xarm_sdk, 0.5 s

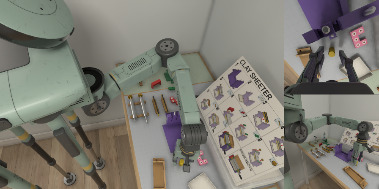R 480 -319 45, 0 0 -100, 81 -59 0, 46. Base. Camera 207 -512 877, 26 56 -79, 90 -43 -1
arm.set_servo_cartesian([480.1, -318.6, 45.0, 179.9, 0.0, 53.7])
arm.set_gripper_position(323)
base.move(0.0, 0.0, 0.0)

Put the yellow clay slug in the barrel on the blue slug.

arm.set_servo_cartesian([480.2, -318.5, 44.9, 179.9, 0.2, 53.7])
arm.set_gripper_position(118)
